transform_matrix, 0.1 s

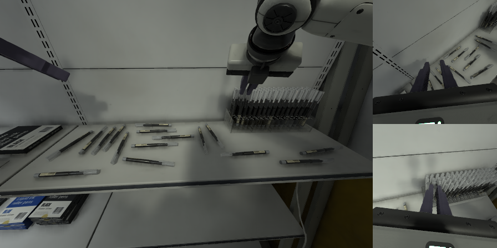R 590 -75 1253, 76 -7 -65, -9 -100 1, 9. L 405 405 1314, 70 -23 -67, -31 -95 0, 30. Base. Head 13 31. Camera 158 20 1366, 83 20 -51, 23 -97 0
right matrix: 0.646 -0.087 0.759 0.590 -0.047 -0.996 -0.074 -0.075 0.762 0.012 -0.647 1.253; gripper: 0.009
left matrix: 0.639 -0.309 0.705 0.405 -0.205 -0.951 -0.231 0.405 0.742 0.003 -0.671 1.314; gripper: 0.030
base: 0.000 0.000 0.000
head: 0.230 0.540

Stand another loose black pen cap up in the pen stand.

right matrix: 0.647 -0.087 0.758 0.590 -0.048 -0.996 -0.074 -0.075 0.761 0.012 -0.649 1.253; gripper: 0.019
